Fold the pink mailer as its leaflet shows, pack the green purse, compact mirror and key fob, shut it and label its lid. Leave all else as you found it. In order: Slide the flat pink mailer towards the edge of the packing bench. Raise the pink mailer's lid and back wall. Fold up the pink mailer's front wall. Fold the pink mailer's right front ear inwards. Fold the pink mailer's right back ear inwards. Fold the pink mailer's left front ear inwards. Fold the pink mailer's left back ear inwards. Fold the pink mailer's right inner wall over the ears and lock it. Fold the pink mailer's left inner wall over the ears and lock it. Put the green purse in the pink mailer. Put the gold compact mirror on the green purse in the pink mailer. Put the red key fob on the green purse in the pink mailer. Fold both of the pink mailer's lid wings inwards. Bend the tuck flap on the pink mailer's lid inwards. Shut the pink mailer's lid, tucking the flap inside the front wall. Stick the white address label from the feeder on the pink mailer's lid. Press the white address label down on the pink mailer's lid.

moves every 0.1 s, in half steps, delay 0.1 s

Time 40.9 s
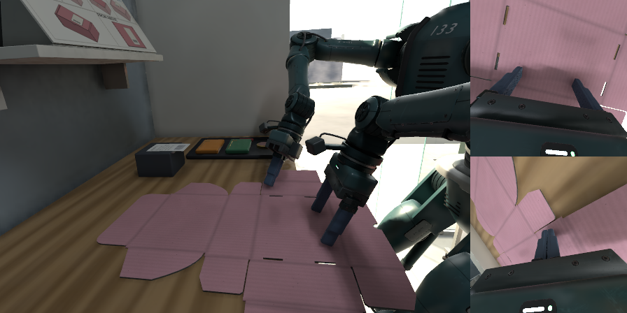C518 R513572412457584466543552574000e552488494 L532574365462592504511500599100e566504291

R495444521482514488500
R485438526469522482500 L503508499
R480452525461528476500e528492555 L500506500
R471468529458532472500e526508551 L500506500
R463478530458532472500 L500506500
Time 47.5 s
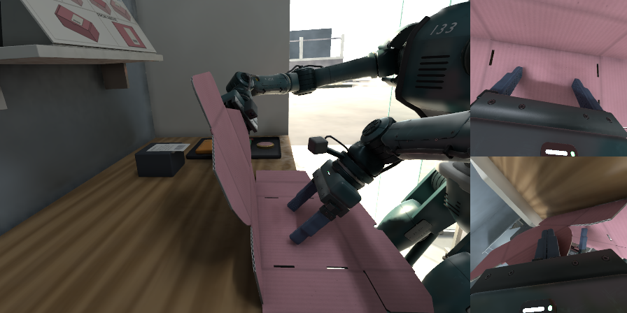C518 R497541396495555416544576548000e553514495 L520573366433574509514500599099e568508291

R588544473542472513500
R587558471547484512500
R571566480553494511500
R548554494548498511500e483438450
R526536498532500507500
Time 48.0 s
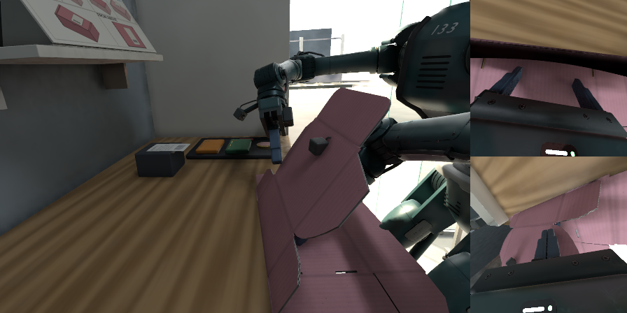C518 R519553391498583445521554581000e550499489 L520574366434574509515501599100e568508291

R510522499
L501516503
hold
hold
R505510496499498494500
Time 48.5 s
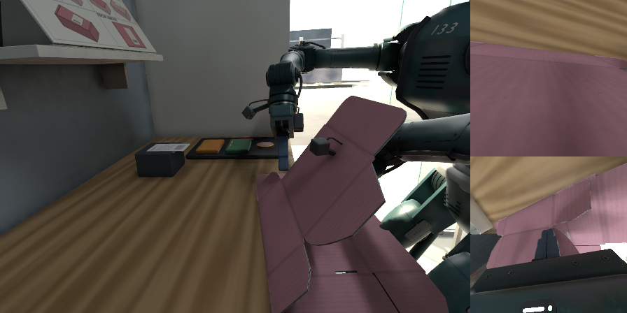C518 R520555392494588453519547586000e550497488 L520574366433574510515501599100e568508291

R489500498483498489500
R471488500467500485500
R449482504458504484500
R433484510458506484500
R423494518461512483500
